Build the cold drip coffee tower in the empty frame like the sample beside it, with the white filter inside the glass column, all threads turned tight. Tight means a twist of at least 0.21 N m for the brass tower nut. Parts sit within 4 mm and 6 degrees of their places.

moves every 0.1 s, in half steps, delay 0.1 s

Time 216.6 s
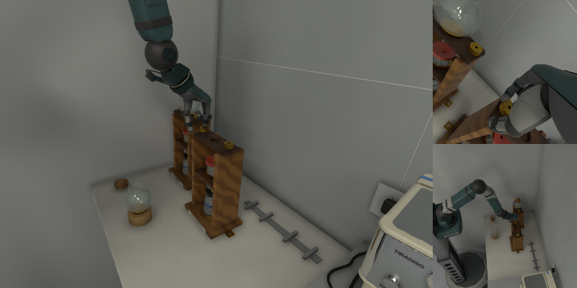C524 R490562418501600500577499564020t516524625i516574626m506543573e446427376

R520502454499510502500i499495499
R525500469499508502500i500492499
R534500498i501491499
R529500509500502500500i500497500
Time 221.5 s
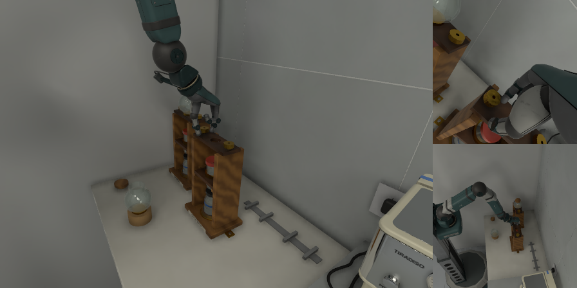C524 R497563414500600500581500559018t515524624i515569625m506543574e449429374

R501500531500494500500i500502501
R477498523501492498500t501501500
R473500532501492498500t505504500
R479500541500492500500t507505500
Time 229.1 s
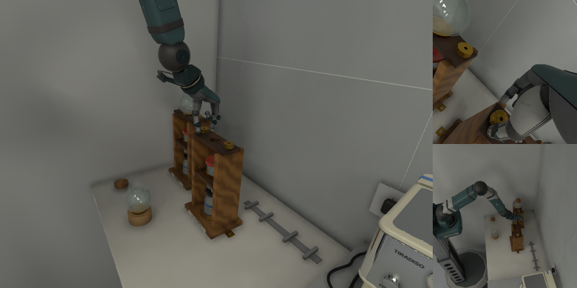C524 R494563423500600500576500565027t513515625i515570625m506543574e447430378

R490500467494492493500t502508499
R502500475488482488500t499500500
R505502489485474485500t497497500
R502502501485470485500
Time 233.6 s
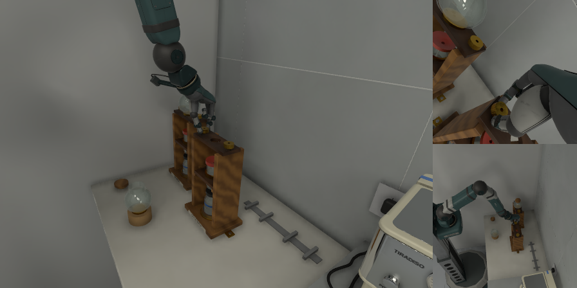C524 R493563419503600496573500568010t512529624i516564625m507545563e447429377

R503500493518532513500
R503500493518532513500t511537482
R503500493518530513500
R503500493519530511500
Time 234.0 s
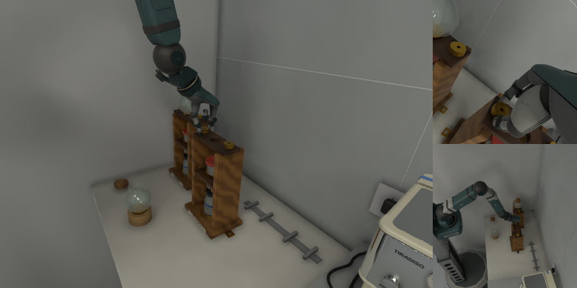C524 R493563418495599509587500550010t510530623i517564625m507545563e448429376

R501500492520530509500t513537482i506463481
R501500492522530510500
R501502492523530508500
R501502492525530507500t514537482
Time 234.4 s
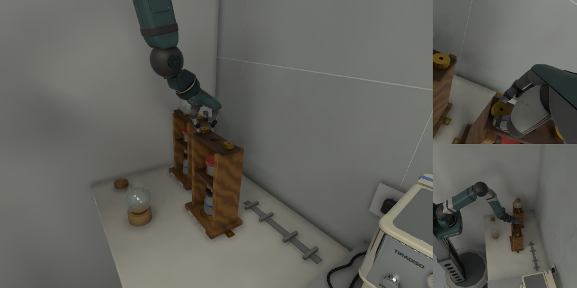C524 R493563418492597523594500533010t510530623i517564625m507545563e449430376

R500502489526530505500
R500502489526530505500
R500504491529528504500
R500502491523522502500t515536482
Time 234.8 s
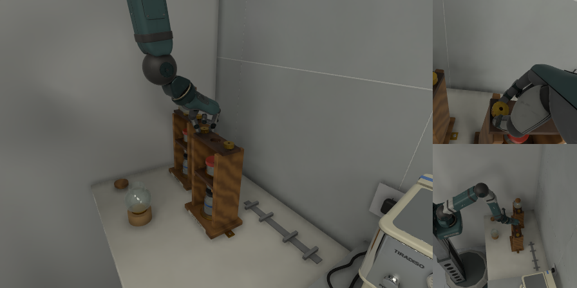C524 R493563418495591542599500513010t510530623i516565625m507545563e450432376

R501502494513512501500
R502502495
Rt517536483
hold
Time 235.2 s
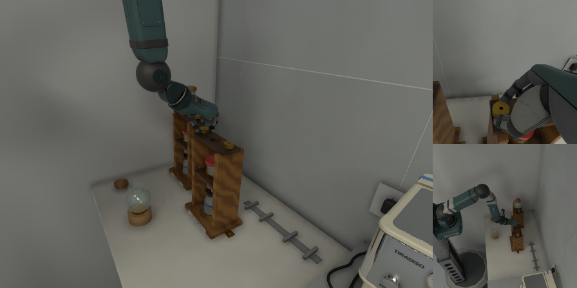C524 R493563418498585552600500504009t511531623i516565626m507545563e451434376

Rt509519494i502479493
R502500495t499500500i500499500
R502498495t499498500i500502500
Rt500496500i500504500
R503492497t502490500i500508499m500499503
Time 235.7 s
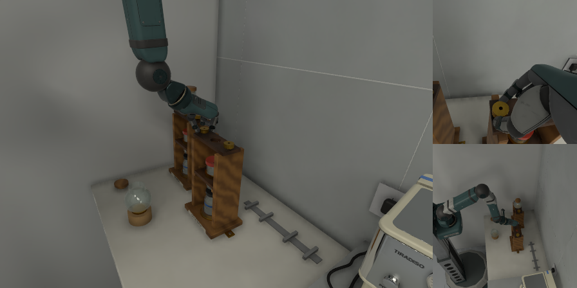C524 R493563418498586552600500503013t510529623i516568626m507545563e451434376

R503480497t504489501i499508499m500499506
R501472498t504493501i499503499
R500470500t503498501m500500506
R500478500m500500506
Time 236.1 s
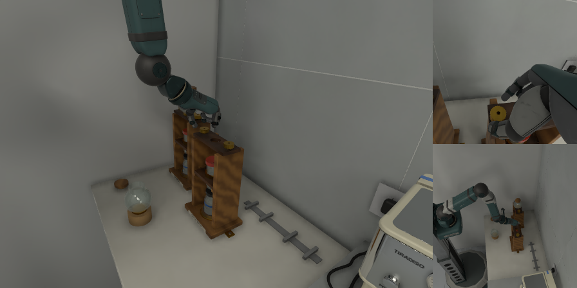C524 R493559417498585552600500503025t514519624i515574625m507544569e450429374

hold
Rt501501500
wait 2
Rt500499500i500501501m499500501
Rt500493502i501509502m499501512
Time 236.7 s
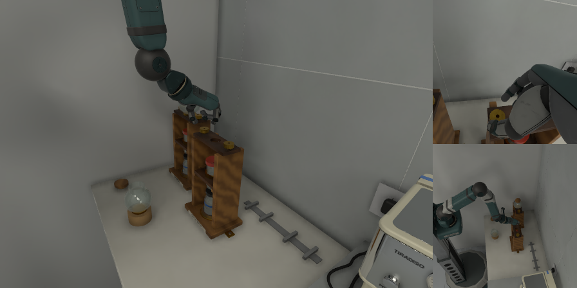C524 R493557417498585552600500503024t515520624i515574625m506544574e449428374

Rt500481501i503519501m498509532
Rt500473499i504526499m498538547
Rt500475497i505521498m498559538
Ri504514497m500546520
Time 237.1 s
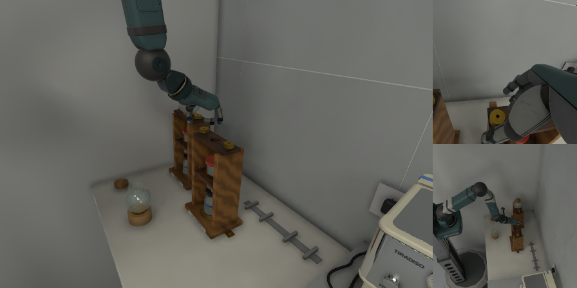C524 R493557417498585552600500503065t515499625i518597626m504562616e449428374

Rm500528503
Rm500513499
Ri500501500
R495498496498498499500t500510501i500490501m500489500
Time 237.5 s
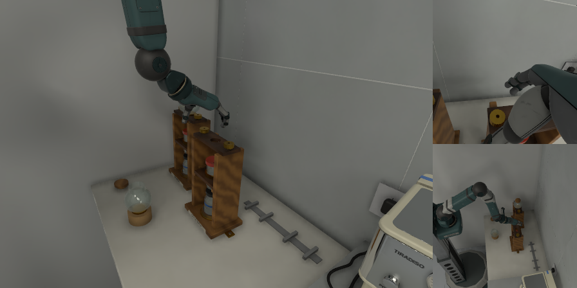C524 R493557417498585552600500503096t515488623i522606624m504604625e449428374

R486494487496496498500i500486501m500487500
R469494475491492496500t500509501i500487501m500488500
R449496462485486493500t500507500
R434504457482480492500t500511501i500495501m500497500
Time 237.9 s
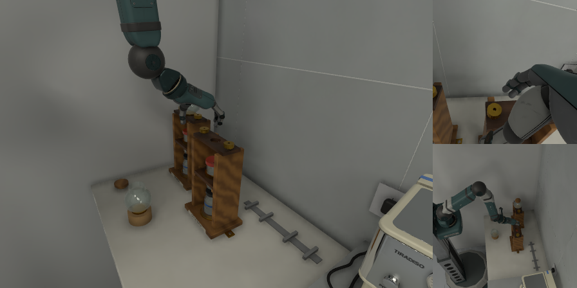C524 R487556412498588547600498509078t515499624i521592625m504592625e447425373

R424518460479474493500t500504500i500499500m500499500
R422536469477472492500
R427550478477470492500
R432560485479468493500
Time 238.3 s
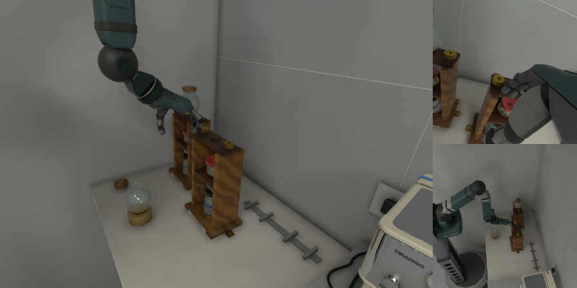C524 R472563405496595532596494529072t515503624i521590626m504591625e447428375

R436566491479468493500
R440566493481468494500
R441566495481468494500
R442566494481466494500
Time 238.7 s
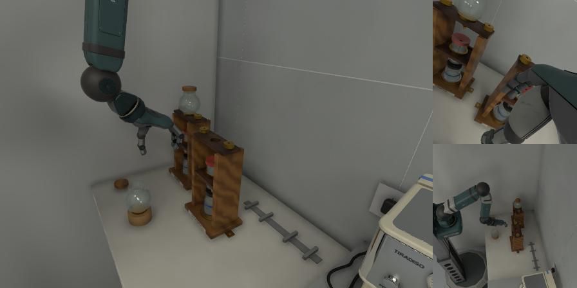C524 R459577402496598517586495551073t515503624i521591625m504591625e449440384

R443564494482466492500
R447560496484468493500
R451556496487470494500
R458546497489476495500
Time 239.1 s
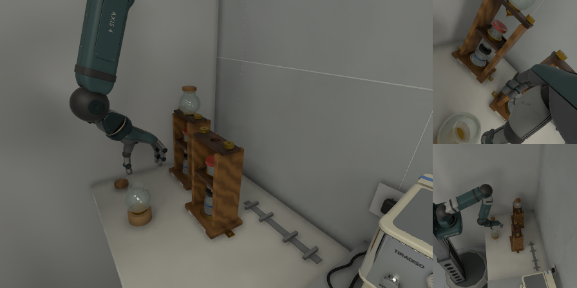C524 R449590400498600504571498570073t515503624i521591625m504591625e447452392

R470532498493482497500
R481518498495490498500
R492508499
R497502501500498500500
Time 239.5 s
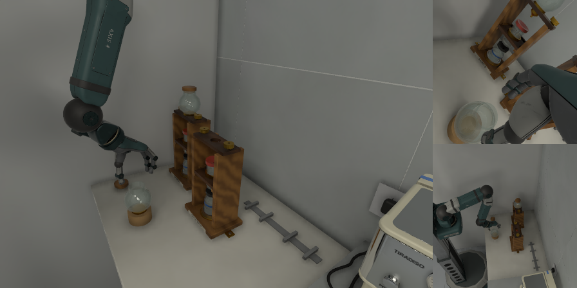C524 R444594399500600500565500576073t515503624i521591625m504591625e446457395

hold
hold
R499518502t500506500i500495500m500495500
R497536503500498500500
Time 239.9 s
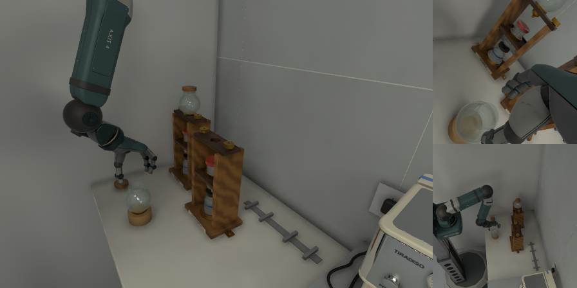C524 R444596400500600500565500576071t515504624i521590625m504590625e446459395

R497546503t500506500i500495500m500495500
R497542501t500505500i500495500m500495500
R498530499t500505500i500495500m500495500
R500516500t500505500i500495500m500495500
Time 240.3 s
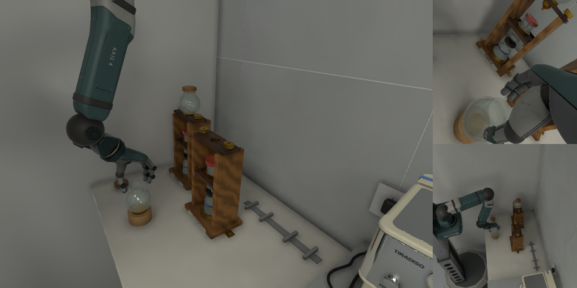C524 R444604400500600500564500577057t515511624i521583625m504583625e446467397

Rt500504500i500495500m500495500
Rt500504500i500495500m500495500
R500500500t500504500i500495500m500495500
Rt500504500i500495500m500495500
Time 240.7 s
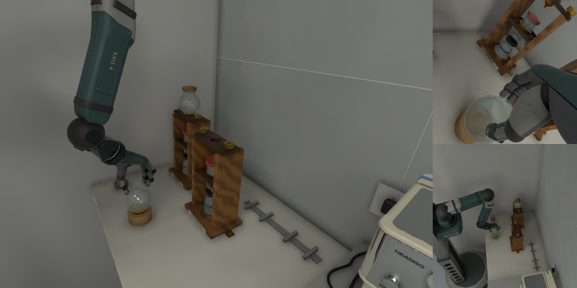C524 R444605400500600500564500577046t515516624i521577625m504577625e446468397

Rt500504500i500495500m500495500
Rt500499500i500499500m500501500
Rt501506499i500497499m500499499
Rt501512498i499494498m500498499
Rt501517497i499490498m500495499
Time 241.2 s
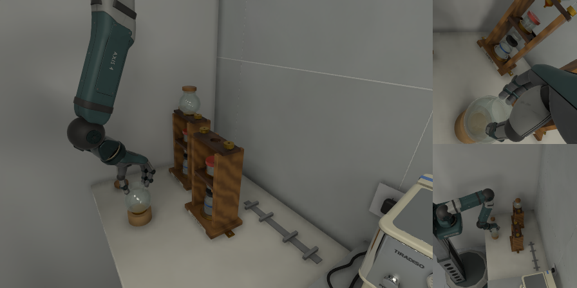C524 R444605400500600500564500577043t515517624i521575625m504575625e446468397

Rt501515498
Rt501515498i500489499m500494499
hold
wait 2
R500486500
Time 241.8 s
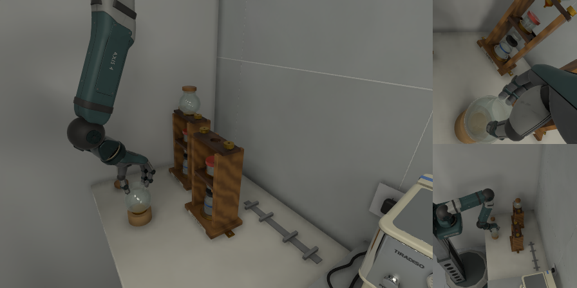C524 R444605400500600500564500577041t515518624i521573626m504574625e446468397

R500470500
R502448501
R505432498500502500500
R518424499500506500500
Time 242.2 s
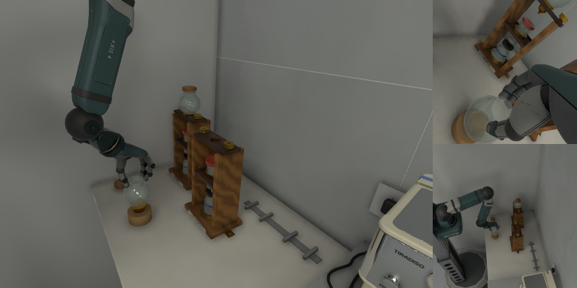C524 R444595400500600500564500577041t515518624i521573626m504574625e445458396

R534424498500508500500
R549420498500512500500
R560416498499514502500
R564412498499514502500
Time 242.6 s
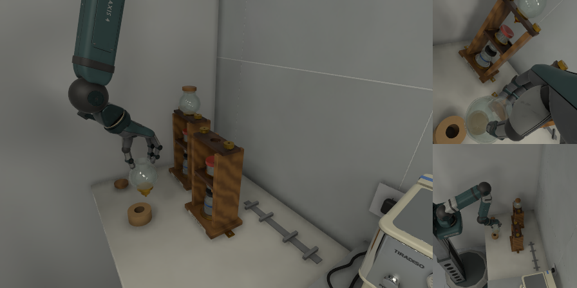C524 R453579400500600500570500571041t515518624i521573626m504574625e446439387

R566412499498512499500
R566412499498512499500
R566412499500512500500
R565412501500512500500
